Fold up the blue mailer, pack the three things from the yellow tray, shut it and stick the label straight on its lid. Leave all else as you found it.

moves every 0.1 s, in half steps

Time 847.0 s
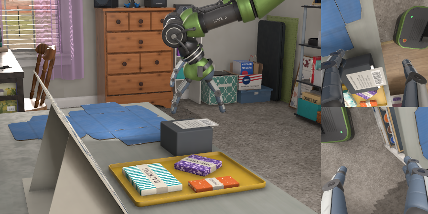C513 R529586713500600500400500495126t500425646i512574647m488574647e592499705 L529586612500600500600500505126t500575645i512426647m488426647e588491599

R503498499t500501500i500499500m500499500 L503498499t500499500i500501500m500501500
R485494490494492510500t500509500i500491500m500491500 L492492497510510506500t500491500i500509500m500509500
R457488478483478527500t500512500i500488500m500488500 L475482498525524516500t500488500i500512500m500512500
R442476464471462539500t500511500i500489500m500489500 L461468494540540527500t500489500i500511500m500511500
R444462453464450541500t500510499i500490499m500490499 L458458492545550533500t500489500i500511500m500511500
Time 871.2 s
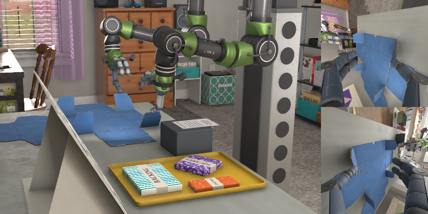C513 R464583702533559426525419447072t500458645i512548647m488548647e533547753 L491583640466559574524581446071t500541645i512452646m488453647e579547653

R519494462448500474500 L484494537552500523500
R517498466456500480500t500497501 L486498534542500519500t500505502
R517504466469500485500t500492501 L487504536531500515500t500510501
R519512462485500493500t500490501 L486512541516500508500t500512501
R522520457498500499500t500488501 L483520546502500501500t500514500
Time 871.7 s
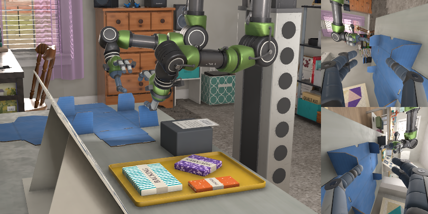C513 R467582694539533414514406470066t500464645i512548647m488548647e533547753 L488582648461533586513594470066t500535646i512452646m488453647e579547653

R524532454510500504500t500485500 L482532548492500495500t500516500
R523540453516500508500t500488500 L479538548484500492500t500512499
R522546457520500510500t500491499 L482546543479500492500t500509499
R518546464521500511500t500494499 L485546538478500491500t500506499
R514542474520502510500 L489542529479500492500t500503499
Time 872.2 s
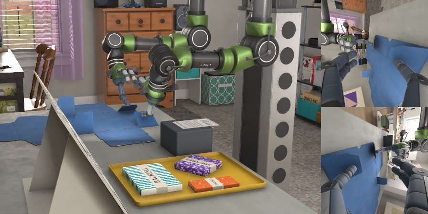C513 R472590685537543418518410461082t500448645i512548647m488548647e535547754 L484590657463543582517590461083t500553646i512452646m488453647e580547653

R509530482516502508500 L493532519484500492500t500501499
R503498499516500508500t500499500 L501498503484500492500t500499499
R494464517519500507500t500501500 L508464484482500491500
R480448551522500509500 L524448451478500491500t500499500
R469452575522500509500t500502500 L534450427478500491500t500498500
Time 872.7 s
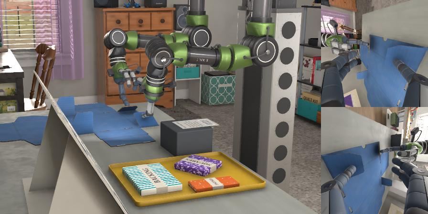C513 R471590686534555424523417450083t500448645i512548647m488548647e535547754 L484590656466555576523583450083t500552645i512452646m488453647e580547653

R472468567516500508500t500502500 L532468435t500498501
Rt500503501 L520484461t500498501
L510494485497500498500t500498501
R500498504
Rt500501500 Lt500499500
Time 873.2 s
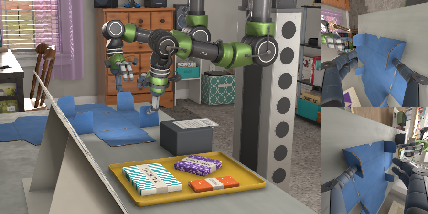C513 R467586694532562428525421444080t500450646i512548647m488548647e535547754 L488586647468561572525579444080t500550646i512452646m488453647e580547653

hold
R484492511502500501500 L496494481
R450482527503500502500 L484482447496500500500
R415478546505500503500 L474478413494500498500
R394482556508500503500 L470484389492498497500
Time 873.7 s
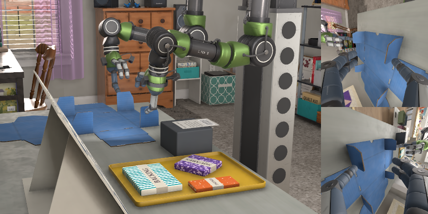C513 R461584697532563429526422443079t500451646i512548647m488548647e530547752 L486584641468563571525578443079t500549646i512452646m488453647e576547651

R388496562508498503500 L473500381493498496500
R390512566508498503500 L477514379493498496500
R394526568507500504500 L483528381490500496500
R395536569508500505500 L485534382490500496500
R401548563508500505500 L485546389490500496500
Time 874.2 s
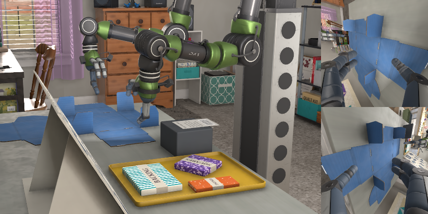C513 R439587710531566432527425439079t500451646i512548647m488548647e512545750 L481587617469567568528575439079t500549646i512452646m488453647e563545641

R411562555508500505500 L485562401490498496500
R431568542508500505500 L487566426492498497500
R461558525 L493558455
R486540508 L497540486496500500500
R503520492 L496520507
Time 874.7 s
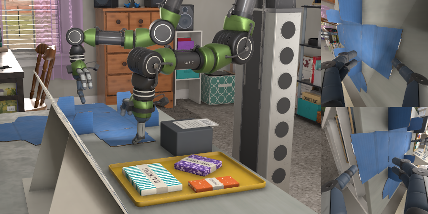C513 R426599718530570435529429436079t500451646i512548647m488548647e501541750 L479599603470570565529572437079t500548646i512452646m488453647e557542634

R511508483502500501500 L494508517
R511502479 L492506524t500503500
R509496482 L492500524
R505488489 L495494518t500504500
R505482492 L498488515503500499500
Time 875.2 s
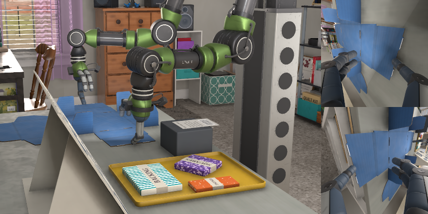C513 R427599715529571436530430435083t500448645i512548647m488548647e502542749 L478599605470572563530570435081t500550645i512452646m488453647e557542635

R504478493t500504500 L497482512
R506472494t500504500 L498474511t500499501
R507466493t500504500 L498466511t500497501
R509460489497500498500t500505501 L498458515505500503500t500495501
R511454483493500496500t500506501 L494454520507500504500t500493501
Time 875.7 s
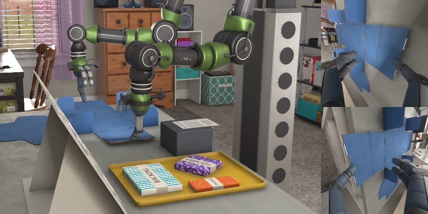C513 R428594714529571436530430435083t500447645i512548647m488548647e503542749 L477594606471571564530570435086t500556645i512452646m488453647e557543635

R511452479485500493500t500507501 L491450525515500507500t500491501
R513450475476500490500t500509501 L489450529524500510500t500489501
R512458477474500488500t500510501 L490458527528502513500t500487501
Rt500512501 L492474524t500485501
R510490485485498493500t500512501 Lt500484501
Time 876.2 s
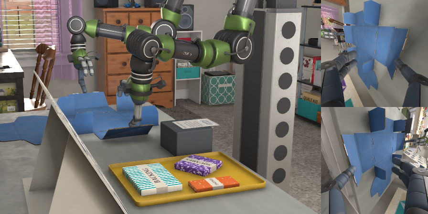C513 R429584711532564430526423442082t500449645i512548647m488548647e502541750 L476584609467564570527577442083t500553645i512452646m488453647e556542634

Rt500510500 Lt500487501
hold
Rt500501500 Lt500499501
Rt500498501 Lt500503501
Rt500495501 Lt500507501
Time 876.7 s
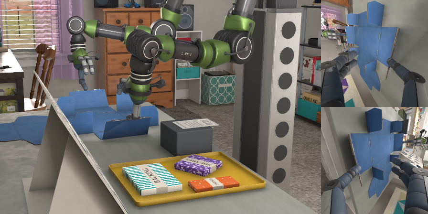C513 R430584710533561428526421444071t500460645i512548647m488548647e501541750 L475584610467561572526579444068t500537645i512452646m488453647e556542634

R506500490489500495500t500494501 L497500512513500506500t500509501
R509492482475500487500t500492501 L492492521526500512500t500511501
R513488472462500481500t500492501 L488488530539500517500t500513500
R516490467454500478500t500490501 L485490535546500522500t500514500
R519498462456500480500t500489500 L483498539544500520500t500515500
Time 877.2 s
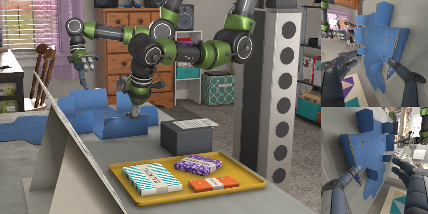C513 R431581707537548420520412457072t500459646i512548647m488548647e500541751 L474581614463548580520588457071t500540646i512452646m488453647e556542633

R520508461465500485500t500487500 L483506539535500515500t500517499
R517514466t500485500 L485514535t500519499
R514520474493500496500t500486500i500497500m500497500 L487520528507500504500t500516499i500503500m500503500
R502524497510500504500t500484499m500498500 L500524504490500496500t500518499i500502500m500502500
R489530529524500510500t500486499i500500499m500499500 L513530475474500488500t500515499m500501500
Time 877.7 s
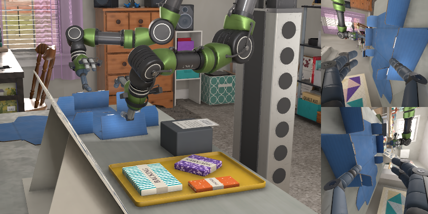C513 R434582701540534415515406469067t500462646i512546647m488546647e500541750 L471583619461534585515594469079t500550646i512454646m488454647e556542633

R477538552537500516500t500493500i500499500m500499500 L524530451463500484500t500498500
R474538564542500519500t500499500 L530536441458500481500t500480500i500508500m500507500
R478528562546500522500t500504500i500495500m500495500 L532528442453500480500t500472498i500514499m500513499
R479508555547500523500t500498500i500494500m500495500 L529508447453500480500t500481499i500510500m500510500
R491474537541504528500i500488500m500488500 L515474465456500480500t500483497i500513499m500513498
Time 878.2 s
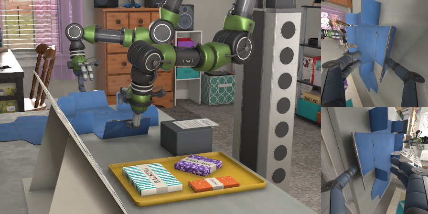C513 R429590712533561428525420445074t500451646i512543647m488543647e501541750 L476590608467561572525579445051t500532644i512464646m488464646e556542634

R509442515531508534500i500488500m500488500 L495442485462500478500t500486497i500514498m500514498
R536430495522512544500i500488500m500488500 L470430507462502481500t500486497i500514498m500514498
R560436479517514551500i500488500m500488500 L450434523460502484500t500500502i500503501m500504501
R579458469516514557500i500488500m500488500 L434456537457504485500t500502504i500501502m500502502
R587480463517516560500t500506500i500497499m500497499 L421476543456504484500t500503504i500501502m500501502
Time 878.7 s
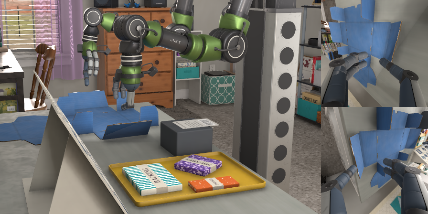C513 R434579712507579439541442429059t500450646i512526647m488526647e520546750 L471579608476582552534557425029t500521644i512476646m488475646e551541636

R591498460516516562500t500520498i500490497m500490497 L414496547458504481500i500503501m500503501
R591508460516516562500t500507500i500496500m500496500 L408504548457504478500t500498500i500502500m500502500
R591512460516516562500t500510500 L409512551459504474500t500484494i500512497m500512497
R591516460516516562500t500512500 L411518551460502473500t500500499i500502500m500502500
R590524458514514556500t500512500 L414524550467500470500
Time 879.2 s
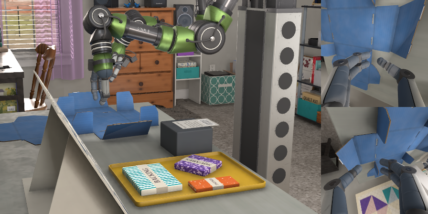C513 R451581704467581451550471418038t500465646i512520646m488520647e550545764 L453581617492596527538528412013t500513643i512484645m488483645e533534640

R590534455511510550500t500512500 L420532549476496471500
R572532460507506538500t500506499i500495499m500495499 L438528539486496477500t500504502
R547522475t500518494i500485495m500485495 L465518523t500501501
Rt500502499i500499499m500499499
Rt500512496i500494497m500493497 L499500502498498499500
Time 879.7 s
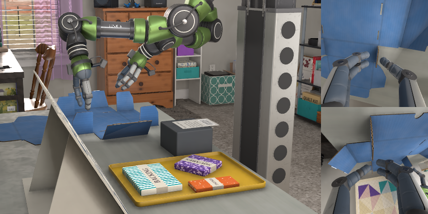C513 R463586698446572457551488415010t500484642i512511644m488511644e550542779 L442585623506598516543512410024t500521645i512480647m488480647e517523643

Rt500495503i500509502m500509502
Ri500507502m500507502
hold
L502500501
hold
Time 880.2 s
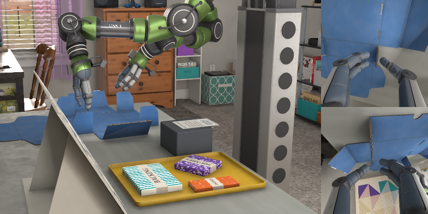C513 R463586698446572457551488415023t500479645i512520646m488520646e550542779 L442585623506599516543512411024t500521645i512480647m488480647e516522643

R501500498
hold
hold
hold
R503518499 L504518498
R503536499 L504536498
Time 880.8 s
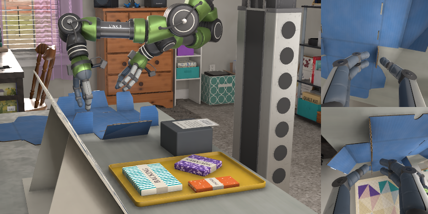C513 R463586698446572457551488415024t500479645i512520646m488520646e550542779 L442586623506599516543512411024t500521645i512480647m488480647e516522643

R503554499 L505552496
R503554499 L505554496
R503542499 L504540498
hold
hold
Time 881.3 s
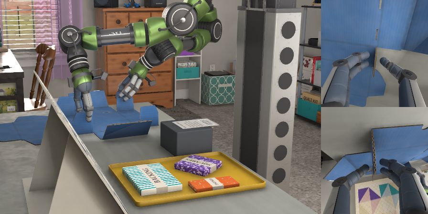C513 R463596698446572457551488415024t500479645i512520646m488520646e549542779 L443595623506599516543512411024t500521645i512480647m488480647e515521643

Rt500504500i500497500m500496500 Lt500496500i500504500m500504500
Ri500496500 Lt500495500i500505500m500505500
Rt500504500m500495500 L503500499t500495500m500505500
Rt500504500i500496500m500495500 Lt500495500i500505500m500505500
Rt500504500i500496500m500495500 Lt500495500i500505500m500505500
